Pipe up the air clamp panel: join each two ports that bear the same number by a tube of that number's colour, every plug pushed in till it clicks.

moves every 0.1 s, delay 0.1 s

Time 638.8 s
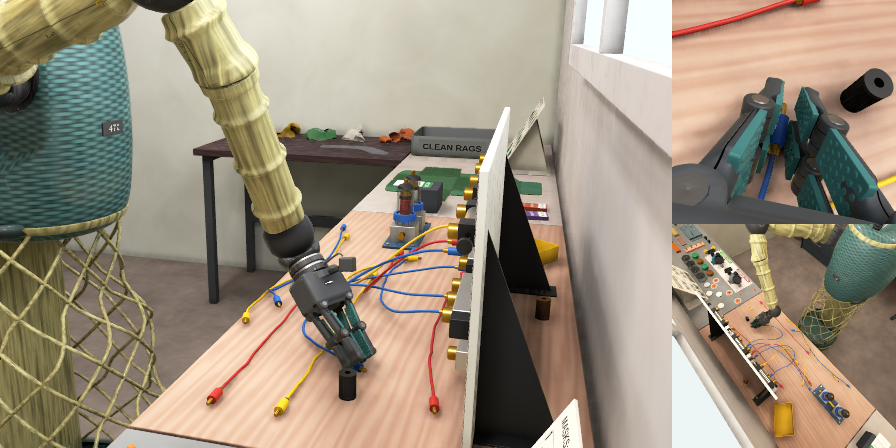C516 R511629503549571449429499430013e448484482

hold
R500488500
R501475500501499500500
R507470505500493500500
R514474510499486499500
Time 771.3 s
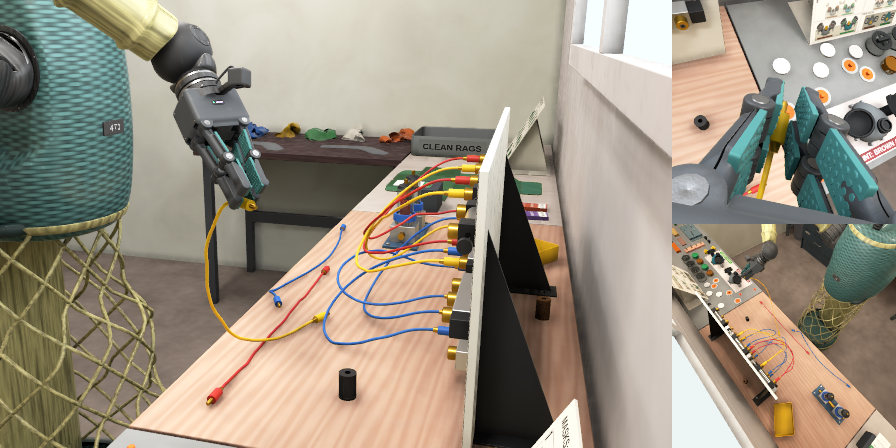C516 R476555469546571446425499434013e366448444

R546531502500482499500e528523493
R547531502500483499500e530524494
R547532501501483499500e530523496
R546532501501483500500e529523497
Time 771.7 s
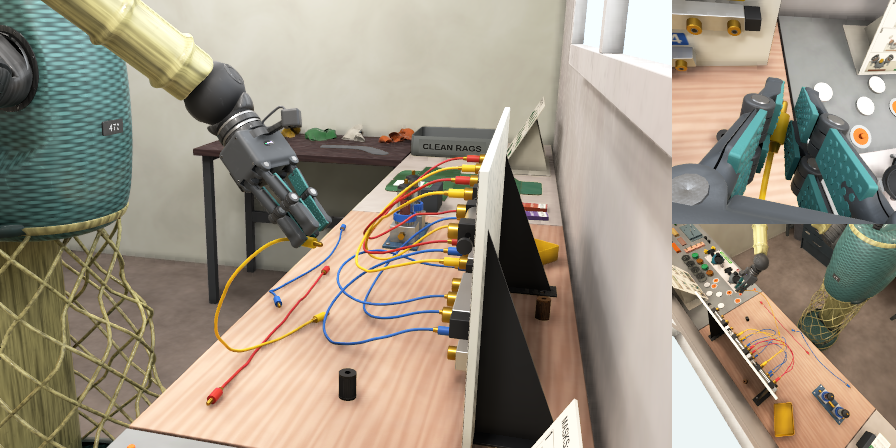C516 R496568470558571460444499417013e379456442

R545532501501483500500
R544532500501483499500
R540532497500487499500
R535528494500492499500
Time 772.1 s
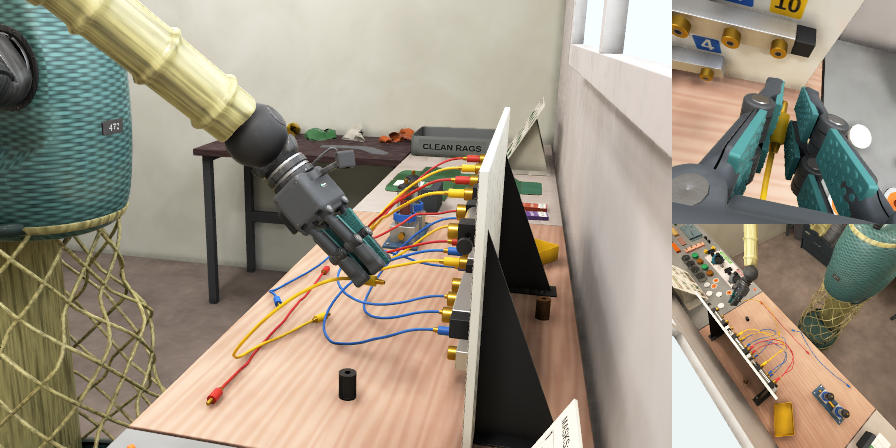C516 R516581470567571477468500405013e393465443

R528517493e522516504
R521507494e515509504
R511502497500500500500
hold
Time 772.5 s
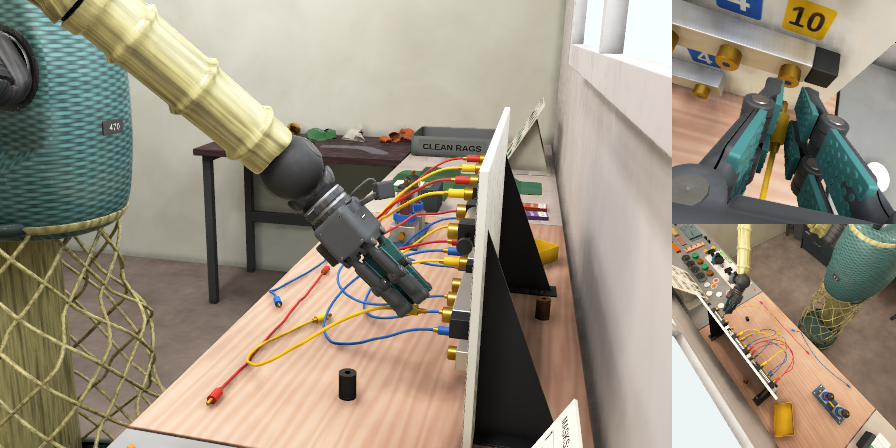C516 R529589467569570482475500403013e403471445

hold
hold
hold
hold
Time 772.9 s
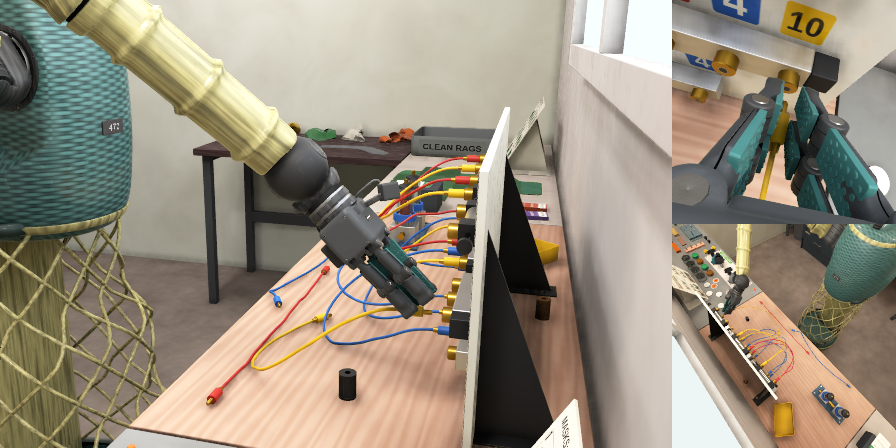C516 R529589466569571482475500403013e403472445

hold
R502500501
R504501500
R505501500
R505500501
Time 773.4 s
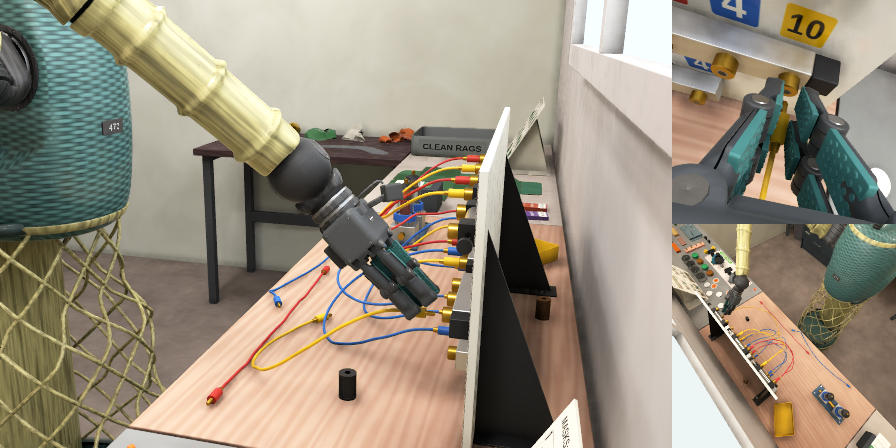C516 R530590466569571482475500403013e404472445

R505499500
R506499499
R507499498
R507500498
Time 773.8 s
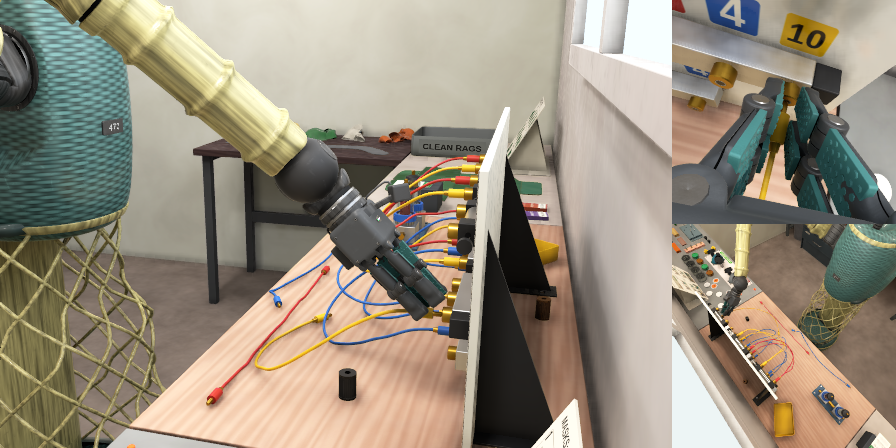C516 R533590466569571482475500403013e406472447

R508500498
R511500498
R513500497
R514500496
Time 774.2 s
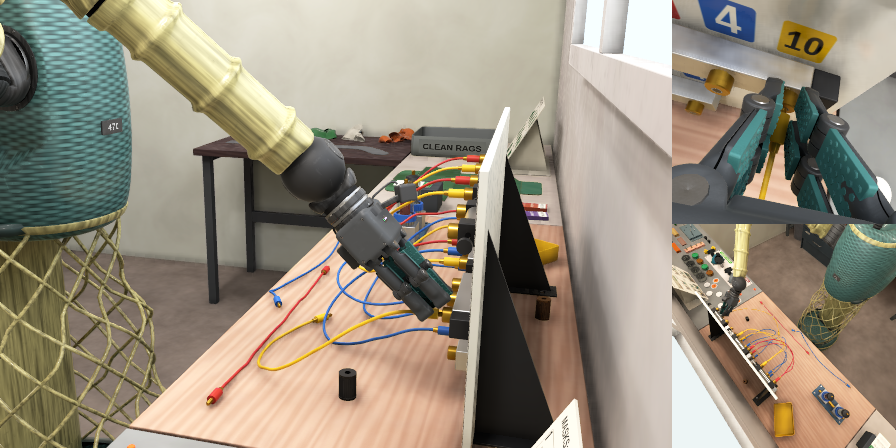C516 R535590465567572482475500403013e409470449

R517500496
R519500495e504512497
R519500495
R517500496499499496500
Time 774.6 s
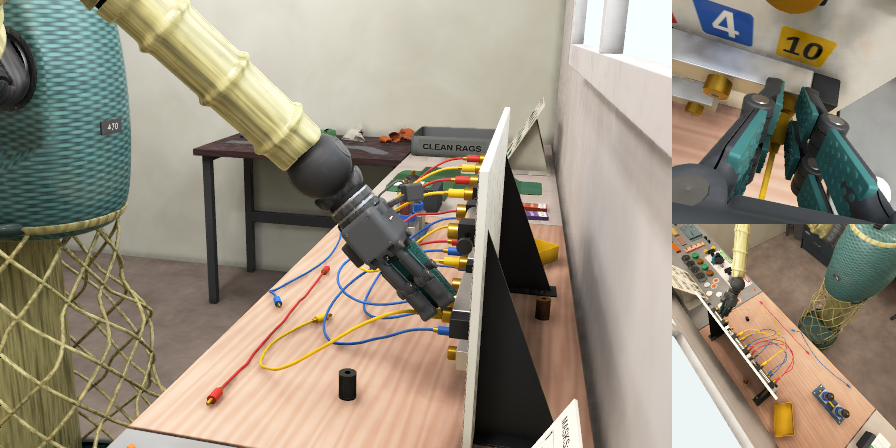C516 R536590465566573483474500403013e411468452

R515500496
hold
R514500497
R510500498
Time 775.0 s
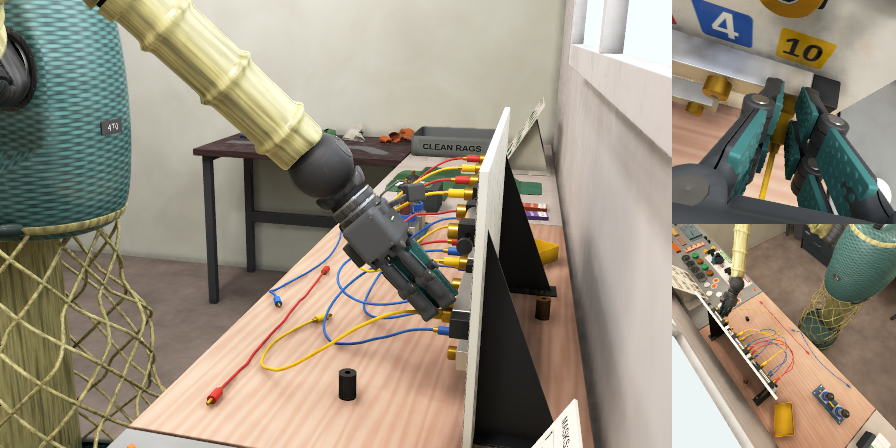C516 R536590465566573483475500403013e412468453

R505500500
R501500501
R499500501499500497500
R499500502
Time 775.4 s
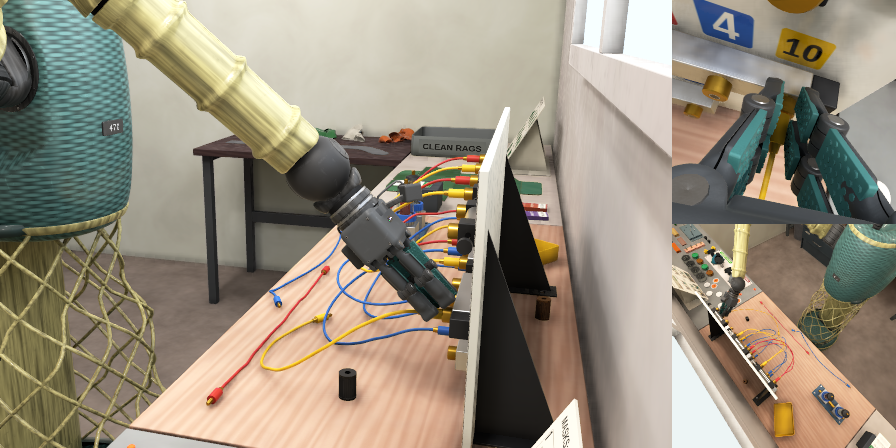C516 R536590465567572483475500403013e410470450

hold
R498500501
hold
R500499501
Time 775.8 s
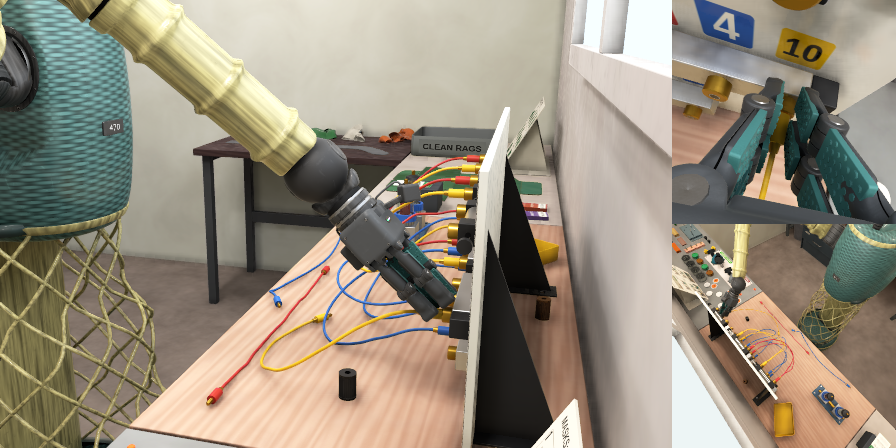C516 R536590465569571482475500403013e409471448

hold
hold
hold
R499499500500500500513
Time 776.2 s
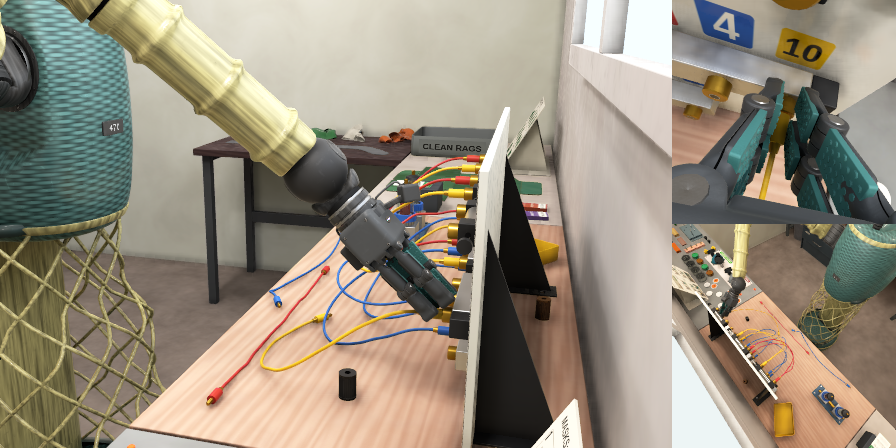C516 R536590465569571482475500403013e408471448

hold
hold
hold
hold
R493493503
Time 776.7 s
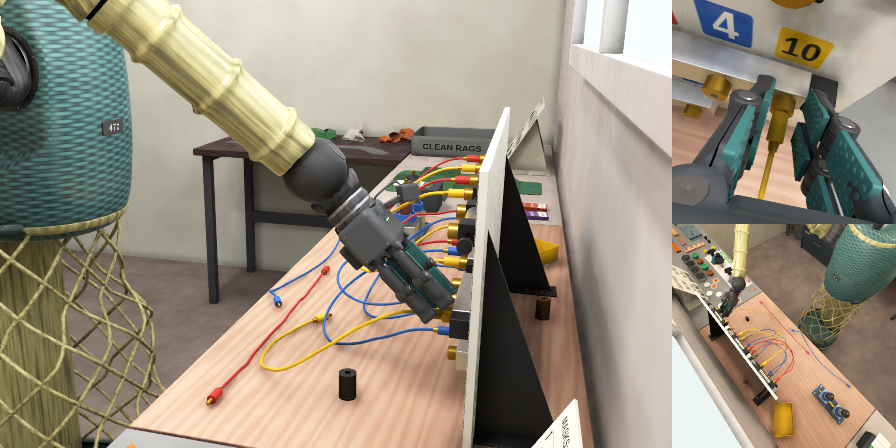C516 R536589465569571482475500403026e408471448

R483484506
R474480513500498500500
R470483521500494500500e474487492
R472496531500489500500e478498489
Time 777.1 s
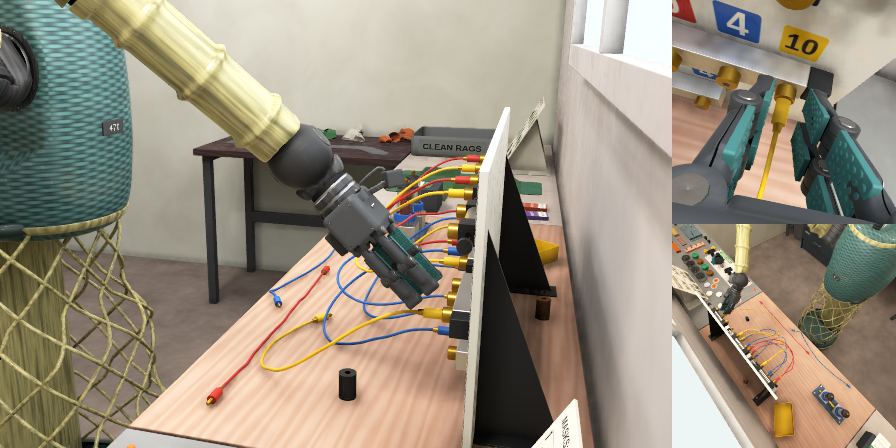C516 R529584468569570483476500403026e402466447

R474510540500485500500e486508488
R475517544500483500500e490514488
R475518545500483501500e493516489
R476518545500483501500e496517490
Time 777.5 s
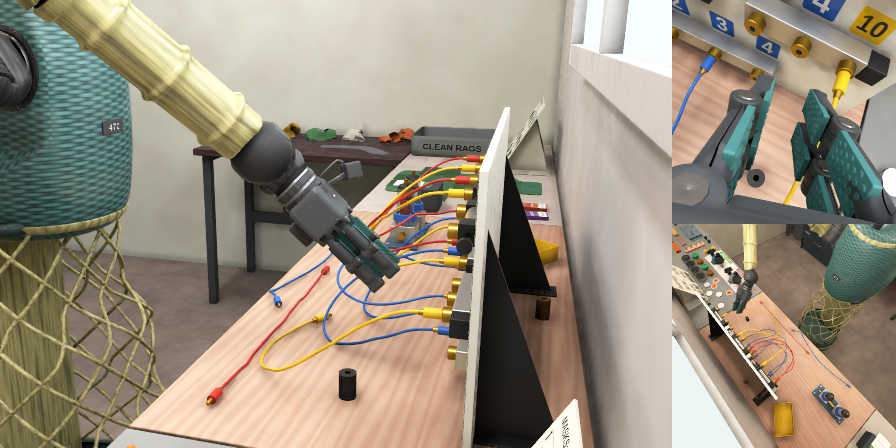C516 R517586484571570497497499400026e395468442

R476518545501482500500e499517492
R476519545501482500500e501517493
R476519545501482500500
R476519545500482500500
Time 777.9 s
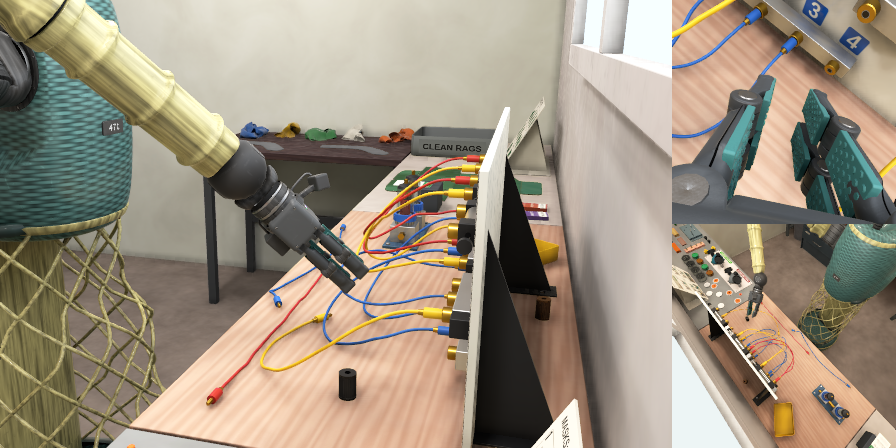C516 R506594504569571516522500403026e394476438

R476519545500482500500
R476519545500483500500
R477519545501483500500
R480520543501483500500
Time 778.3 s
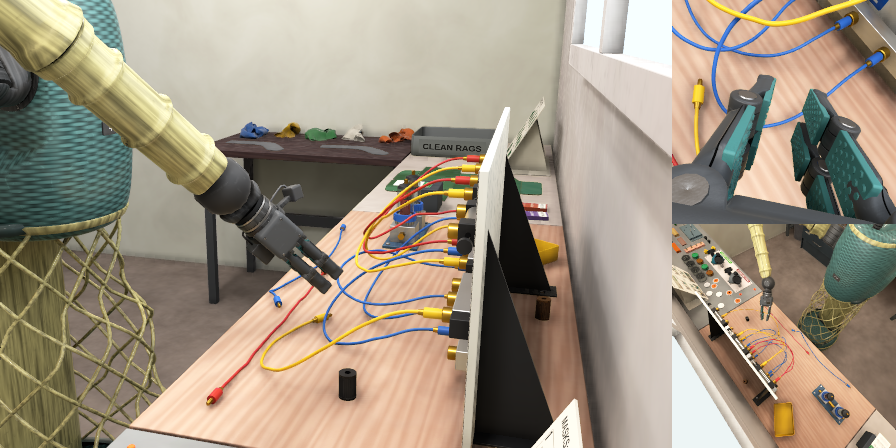C516 R495602523563571533547499412026e398482438

R483520541500485501500e520519505
R490518533500490501500e519519505
R498516522e516517504
R502510511e510512503
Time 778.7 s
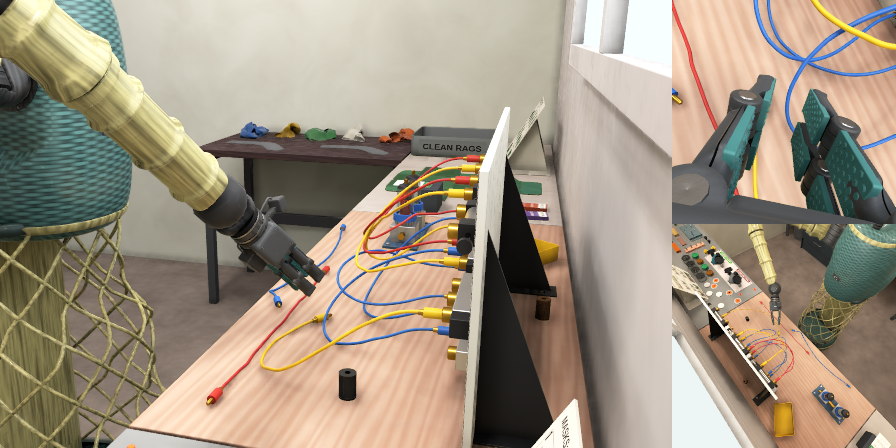C516 R488611540554571545564500424026e407490440

Re503505501
hold
R500499501
hold
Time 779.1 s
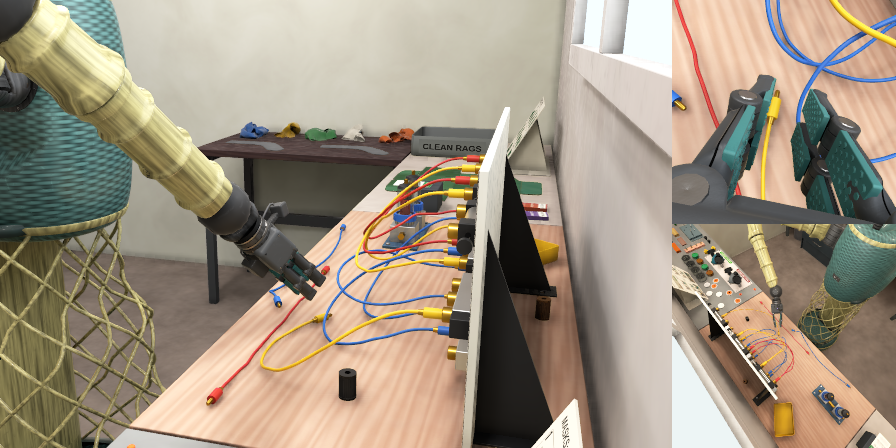C516 R489614543554571546565500424026e409494440

R500500501
R502504503
R510513511
R516522517
